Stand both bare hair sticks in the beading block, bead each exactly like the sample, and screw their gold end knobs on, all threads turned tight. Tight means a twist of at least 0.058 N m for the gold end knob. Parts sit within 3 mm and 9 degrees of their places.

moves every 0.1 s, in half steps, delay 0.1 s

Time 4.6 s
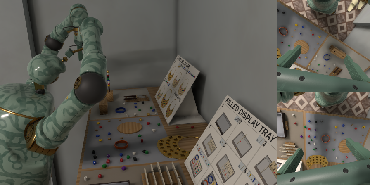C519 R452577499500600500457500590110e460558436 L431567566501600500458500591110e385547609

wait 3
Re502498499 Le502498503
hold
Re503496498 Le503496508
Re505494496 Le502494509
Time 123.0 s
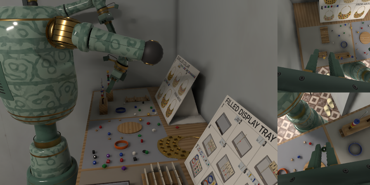C519 R454605576450587503508500600013e507547507 L461547660538592491475500403026e369516663

R472468598502504499500
R477474584
R482482565
R490496539
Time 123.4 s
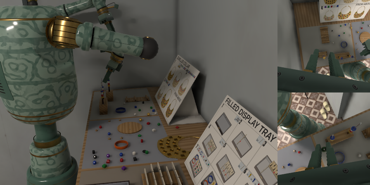C519 R448598596450587504509501600013e504546527 L461547660538592491475500403026e369516663

R495506519
hold
hold
hold
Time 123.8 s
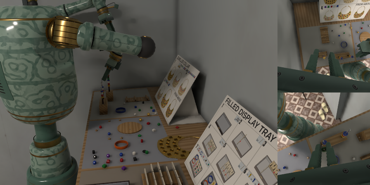C519 R447598602450587505509500600013e502546532 L461547660538592491475500403026e369516663

R490500500
R480500500
R473502501
R473502501
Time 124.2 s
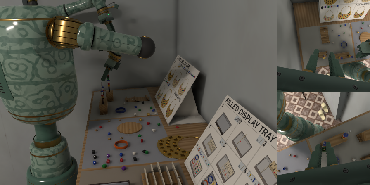C519 R445598602450587505509500600013e502546533 L461547660538592491475500403026e369516663

R483506501
R494510499
R499518498
R499526498
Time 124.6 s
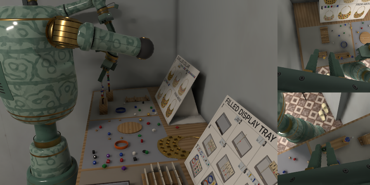C519 R441600603450587505509500600013e501548534 L461547660538592491475500403026e369516663

R499542498
R499552498
R500546500
R499532498500500500510
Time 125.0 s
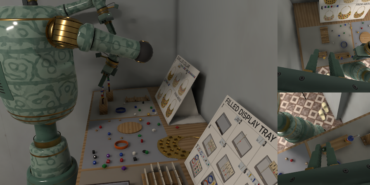C519 R441608602450587505509500600013e499552534 L461547660538592491475500403026e369516663

hold
R499504498
hold
hold
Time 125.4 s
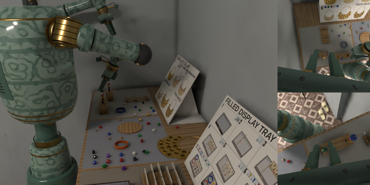C519 R441612602450587505509500600023e498554534 L461547660538592491475500403026e369516663

hold
R509496498
R520492497
R535486493500502500500
R545486485500506500500
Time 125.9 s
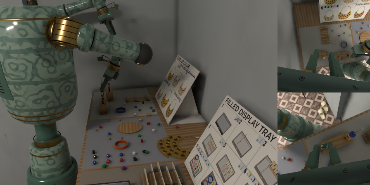C519 R444611602450587505509500600023e499553533 L461547660538592491475500403026e369516663

R553492471501516502500
R555502457500528503500
R559514439498542501500
R560524428500552500500
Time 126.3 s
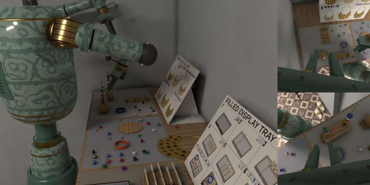C519 R455611595451586512524500597023e503552522 L461547660538592490475500403026e369516663

R560530420500560500500
R558534419500566500500
R557536417499570498500
R556536418499570498500
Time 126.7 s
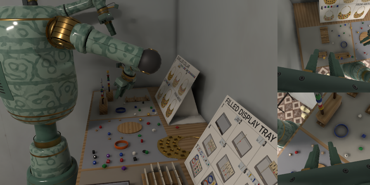C519 R468618579461586533564500576023e505553495 L461547660538592490475500403026e369516663

R561536422500568500500
R568536424500566500500
R578534431500562500500
R588534441500552500500
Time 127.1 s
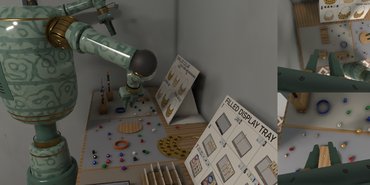C519 R484626561484586548595500532023e498548468 L461547660538592490475500403026e369516663

R598530459499534498500
R604524477499516498500
R603520496
R598522505
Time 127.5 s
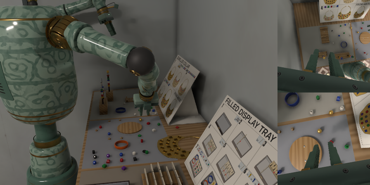C519 R503631555492587549599500516023e497546465 L461547660538592491475500403026e369516663

R576526506
R552530505
R527528502
R507524499
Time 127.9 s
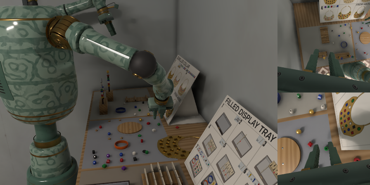C519 R517637556491586550599500517023e499550471 L461547660538592491475500403026e369516663

R499514498
hold
hold
hold
R498504501
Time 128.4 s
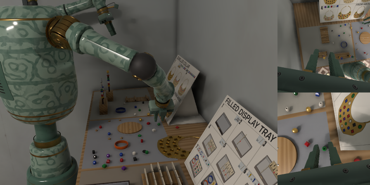C519 R518640556492586550599500516023e499552472 L461547660538592491475500403026e369516663

R498512501
R497520500
R497522500
R497520500
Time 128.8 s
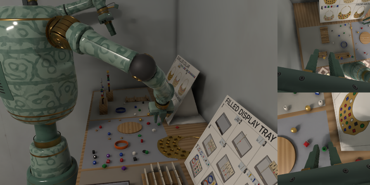C519 R517643556492586550599500516023e498554474 L461547660538592491475500403026e369516663

R497514500
hold
hold
R500502500500500500487
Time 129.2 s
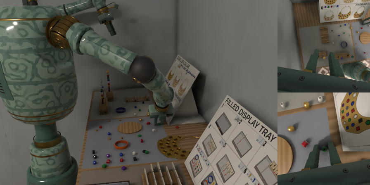C519 R517645556492586550599500516023e498555474 L461547660538592491475500403026e369516663

hold
hold
hold
R500500500
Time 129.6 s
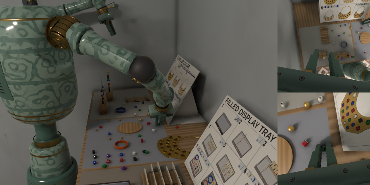C519 R517645556492586550599500516013e498555474 L461547660538592491475500403026e369516663

R500492500
R497480500
R489460499
R475444497
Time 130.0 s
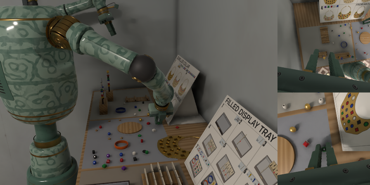C519 R516641556492586550599500516013e498553472 L461547660538592491475500403026e369516663

R448436495
R425436495
R411438496
R406440500
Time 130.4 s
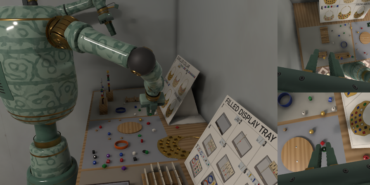C519 R505629555492587549599499516013e498546467 L461547660538592491475500403026e369516663

R404444514498496501500
R408446531500490500500
R413452551501486502500
R420458563500482503500e520530555
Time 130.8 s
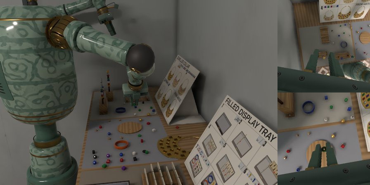C519 R486618559491587549598499520013e497543464 L461547660538592491475500403026e369516663

R428462577500480503500e526536576
R434464585500478500500e526538591
R437468588500478500500e522536602
R441470590500476500500
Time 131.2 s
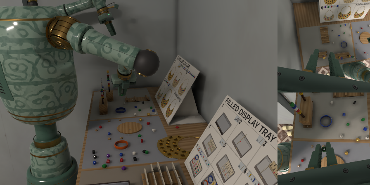C519 R471610576483587547594500535013e502551478 L461547660538592491475500403026e369516663

R443472590501476502500
R443470590501476502500
R443470590500478500500
R443470590502480499500
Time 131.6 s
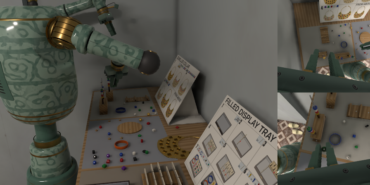C519 R459604595474587543586501550013e504556502 L461547660538592491475501403026e369516663

R444472587502480499500
R447472585500482500500
R456478570501488502500
R466486554501492502500
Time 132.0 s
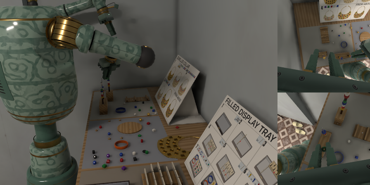C519 R447598613469587539579500562013e501555526 L461547660538592491475500403026e369516663

R480496533
R490504516
R497506505
hold
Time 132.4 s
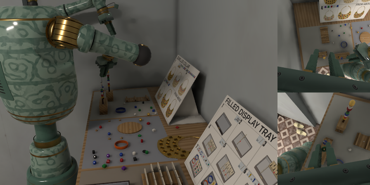C519 R443598619468587538577501564013e498555535 L461547660538592491475500403026e369516663

hold
hold
R494500505502500499500
R489500511
R485500517
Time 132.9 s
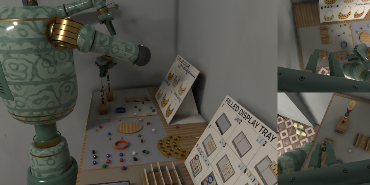C519 R443598620468586539577500564013e497555536 L461547660538592491475500403026e369516663

R485502517
R489506511
R495508504
R500510500
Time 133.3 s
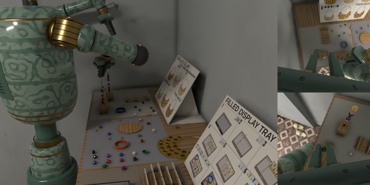C519 R440599623468587539577500564013e495555539 L461547660538592491475500403026e369516663

R499510498
R499518498
R500530500
R500542500
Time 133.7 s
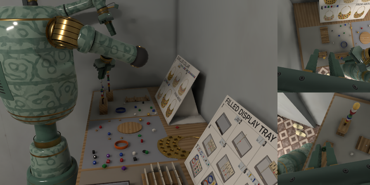C519 R440603623468587539577500564013e495557539 L461547660538592491475500403026e369516663

R499548498
R499540498
R499526498500500500510
hold
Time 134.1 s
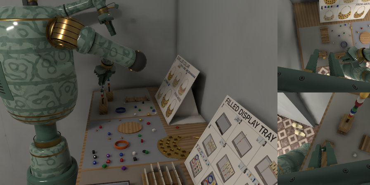C519 R440611623468587539577500564013e493562538 L461547660538592491475500403026e369516663

R499502498
hold
hold
hold
R502490499
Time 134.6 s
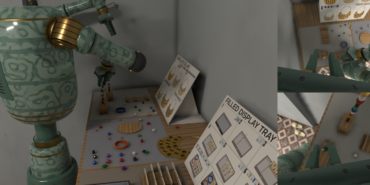C519 R440612623468587539577500564023e492562538 L461547660538592491475500403026e369516663

R502476499
R502458496
R504446489
R504448466500496500500
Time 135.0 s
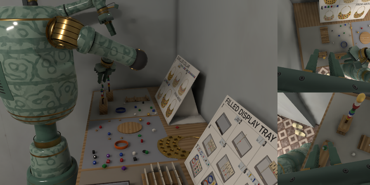C519 R441605622468586539577500564023e495558537 L461547660538592491475500403026e369516663

R503456439500490500500
R502470412500478500500
R503484394498468501500
R502496382498462501500
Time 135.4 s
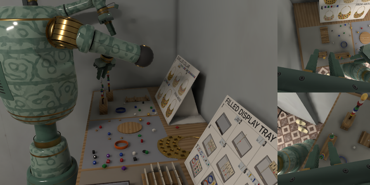C519 R441598609465586536570499572023e500555530 L461547660538592490475500403026e369516663

R500502380498458501500
R499506379497454500500
R499508379497450500500
R502512379498450501500
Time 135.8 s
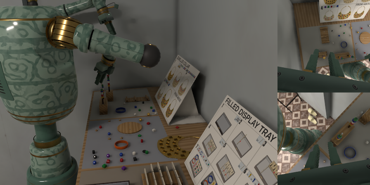C519 R442599581455587521541499591023e506550508 L461547660538592490475500403026e369516663

R502518379498450501500
R500524380498452501500
R500528380498454501500
R502534382497456500500
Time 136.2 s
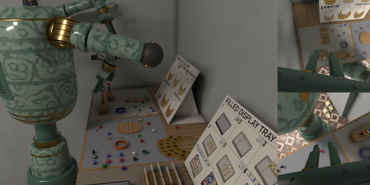C519 R442603559450587507512499599023e507547495 L461547660538592490475500403026e369516663

R503540386497460500500
R502546389500468500500
R502550392500478500500
R501550395497488500500
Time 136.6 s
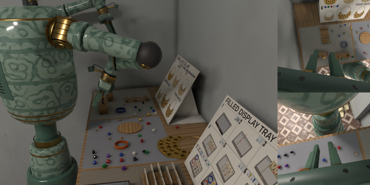C519 R443612536450587494487499599023e504544480 L461547660538592490475500403026e369516663

R501550398
R502552399
R504552401
R503554404
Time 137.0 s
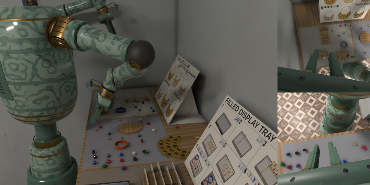C519 R444623515451587492484500599023e497540463 L461547660538592490475500403026e369516663

R503554406
R502552425
R501546446
R501538472
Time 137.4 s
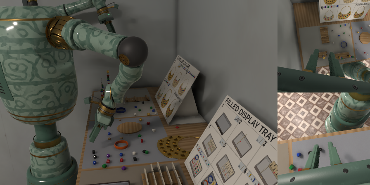C519 R444635497451587492484500599023e492536454 L461547660538592491475500403026e369516663

R500526490
R500514500
hold
R500500500
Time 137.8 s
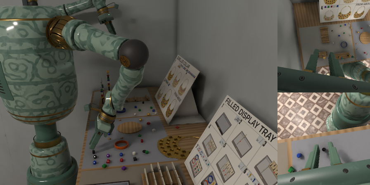C519 R444640495451587492484500599023e492538455 L461547660538592491475500403026e369516663

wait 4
R501500502
hold
hold
hold
R500504497
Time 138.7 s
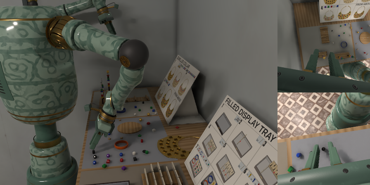C519 R444640495451587491484501599023e492538455 L461547660538592491475500403026e369516663

R501510494
R501518494
R499524496
R499522498
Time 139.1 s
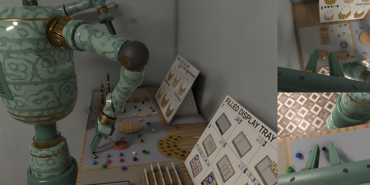C519 R445643494451587491484501599023e492539456 L461547660538592491475500403026e369516663

R499514498
R500506500
hold
hold
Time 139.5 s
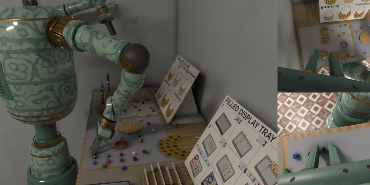C519 R444645494451587491484500599023e493542457 L461547660538592491475500403026e369516663

R500498500501500502486
hold
hold
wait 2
R500490500499500498497
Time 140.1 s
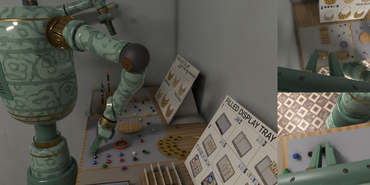C519 R445645494450586492484500599010e493541457 L461547660538592491475500403026e369516663

R500478500499500498506
R500466513
R499460528
R500456556
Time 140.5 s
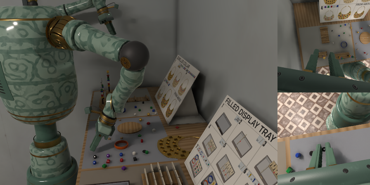C519 R445641495451587492484500599010e492539455 L461547660538592491475500403026e369516663

R500454578
R500456594
R500458601e534526563
R501458606
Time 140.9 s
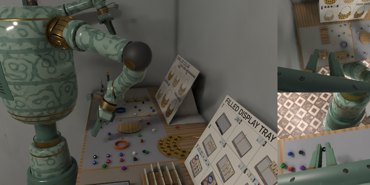C519 R445632510451587491484501599010e495541460 L461547660538592491475501403026e369516663

R501458606503500500500
R501460606
R501460606
R501460606
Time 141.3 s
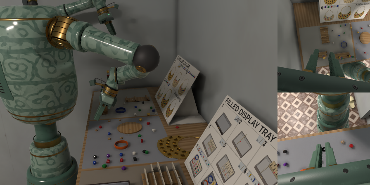C519 R445623532451587492484500599010e502546477 L461547660538592491475501403026e369516663

R503460604500500500500
R503460604
R501460606
R501460606
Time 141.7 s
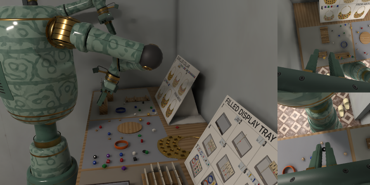C519 R446614555451587491484500599010e506549497 L461547660538592491475501403026e369516663

R501460606
R501460606
R501460606
R502462603
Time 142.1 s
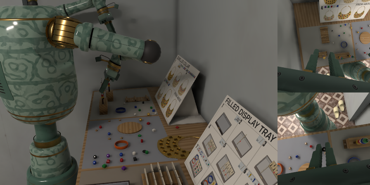C519 R446605577451586491483501599010e506547517 L461547660538592491475501403026e369516663

R502466597
R503472582
R502480564
R501494540
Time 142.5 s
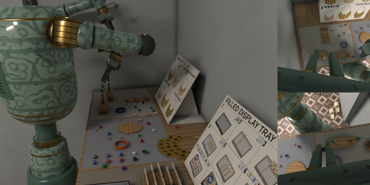C519 R447598597450586491483501599010e502544534 L461547660538592491475500403026e369516663

R500504520
R499506506
hold
hold
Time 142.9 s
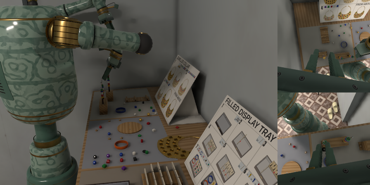C519 R447598603450586492483500599010e499543539 L461547660538592491475500403026e369516663

R502500499
R499500498
R490500497
R482502496
R476502496
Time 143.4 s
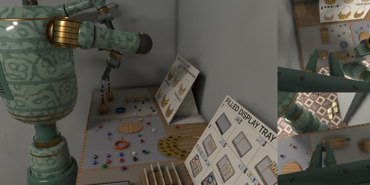C519 R445598603451587492484500599010e499544539 L461547660538592491475500403026e369516663

R474504495
R481506495
R490508497
R497512500
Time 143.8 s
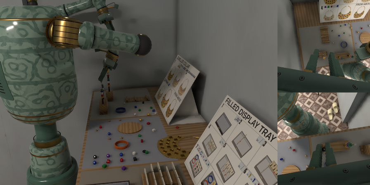C519 R441599602451587492484500599010e498545540 L461547660538592491475500403026e369516663

R499518498
R499530498
R500540500
R500538500
